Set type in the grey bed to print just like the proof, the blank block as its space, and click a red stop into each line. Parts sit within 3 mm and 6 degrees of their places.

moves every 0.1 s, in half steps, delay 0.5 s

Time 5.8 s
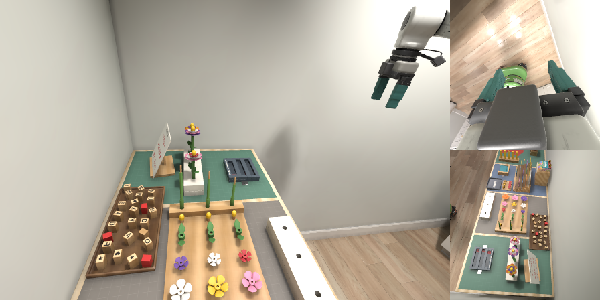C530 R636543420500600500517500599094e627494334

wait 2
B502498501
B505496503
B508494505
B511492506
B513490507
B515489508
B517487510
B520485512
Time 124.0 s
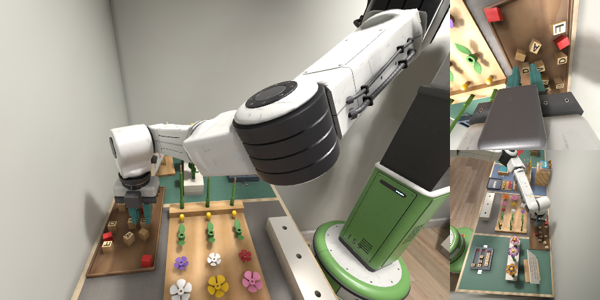C530 R452616347500600500400500493023e517524301

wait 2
R500508500
R500516500500500498500
R502522502
R500522502
R500518500
R500510500500500502491
hold
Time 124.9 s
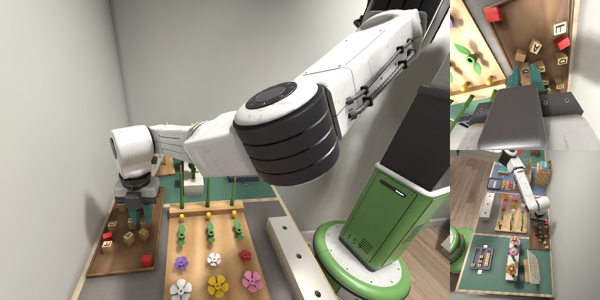C530 R452617347499600500400499493023e517524302

hold
hold
hold
hold
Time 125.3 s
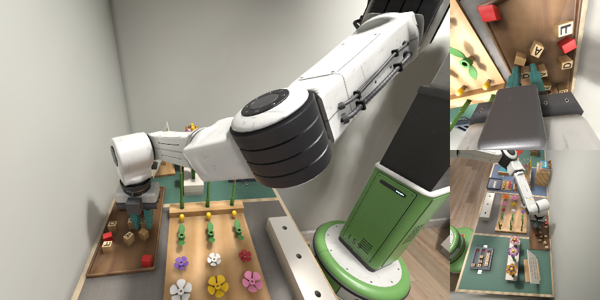C530 R452621347500600500400501493023e517527304

hold
hold
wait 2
R500500500500500500494
hold
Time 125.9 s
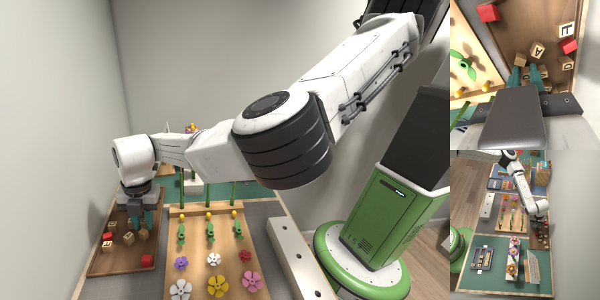C530 R452622347500600500400500493023e517527303

hold
R500488500
R500474500
R500458500
R500448502500500498500
R502436504
R505424508
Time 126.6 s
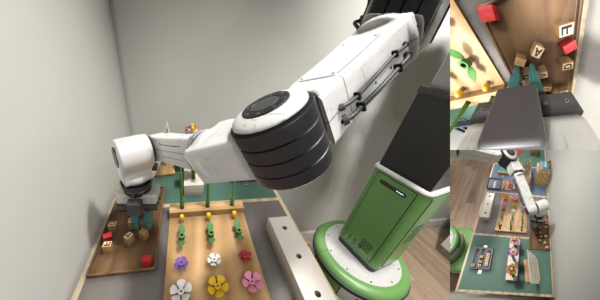C530 R452622347500600500400500493019e517527303

R509408517500498500500
R512396529
R519388547500498500500e491448491
R528388562500498498500
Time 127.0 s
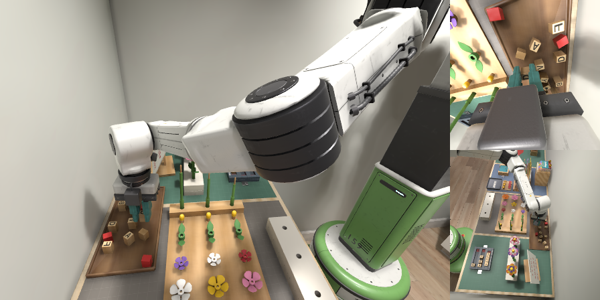C530 R452613347500600500400500493019e517523301

R535394574500496498500
R540402581
R546412591500496500500
R553422595500496500500
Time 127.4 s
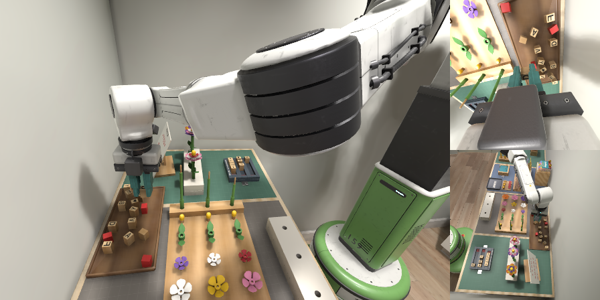C530 R454592352500600500400500492019e516512297

R563436600500496498500
R573452601500496498500
R585476598
R595496592502496500500e466514554
